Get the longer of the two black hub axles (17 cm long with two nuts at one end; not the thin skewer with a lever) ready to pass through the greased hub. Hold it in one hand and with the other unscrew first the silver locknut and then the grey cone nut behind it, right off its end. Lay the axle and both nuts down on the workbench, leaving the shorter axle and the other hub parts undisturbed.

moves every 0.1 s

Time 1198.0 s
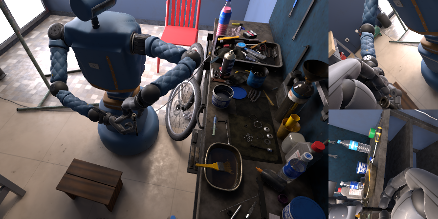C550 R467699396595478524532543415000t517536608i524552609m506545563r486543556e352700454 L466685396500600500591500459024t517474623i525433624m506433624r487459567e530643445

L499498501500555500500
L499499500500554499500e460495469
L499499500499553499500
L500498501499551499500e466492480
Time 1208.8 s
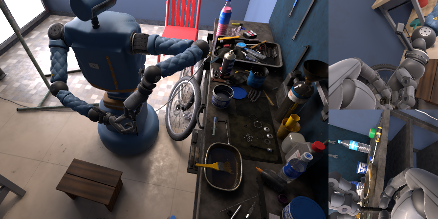C550 R467699396595478524532543415000t517536608i524552609m506545563r486543556e352700454 L465685397500600500576500565009t517465623i525440624m506440624r487458557e542641462

L499498502500463500500
L499498501500462500500
L498498501500460500500t501489496e493493488
L498498501500457500500
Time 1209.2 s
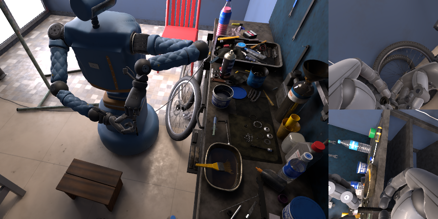C550 R467699396595478524532543415000t517536608i524552609m506545563r486543556e353700454 L465685397501600500534500594008t516465623i525439624m506441624r486458556e541641461

L498499500500455501500
L498498500500452500500
L499498500500449500500e463471466
L499499500500447500500
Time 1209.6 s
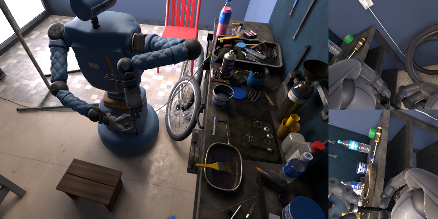C550 R467699396595478524532543415000t517536608i524552609m506545563r486543556e353700454 L465685396499600500454500589008t516465622i525439624m506441624r486458556e530631448

L499498501500446500500t501488496e455478468
L499499501501446500500e455480473
L500499500501446500500e456480479
L500498501500445499500e458479485
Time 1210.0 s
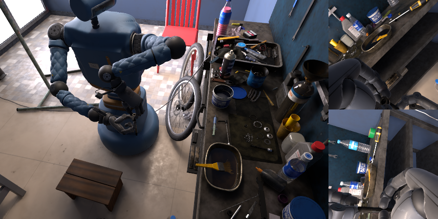C550 R467699396595478524532543415000t517536608i524552609m506545563r486543556e352700454 L465685396499600500407499536008t516465622i525439624m506441624r486458556e511622437

L500498501500447499500e463485488
L500498501500465500500
L500498501500486500500
Le495498499
